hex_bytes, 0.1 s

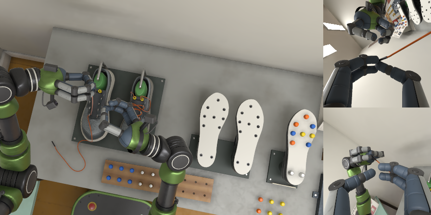R -163 942 133, -70 -2 71, 46 75 47, 5, tips 0 -12 130, 12 10 131, -12 10 131. L -182 910 171, 98 2 -19, 11 76 64, 0, tips 0 5 129, 12 -5 131, -12 -4 130. Base. Camera 1452, -1 99 13, 100 1 0

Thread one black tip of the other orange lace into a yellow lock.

7FF7FF820800800800F5C8008008008008008008008008008078087F8800800800FFF800800800800800800800800800800800800
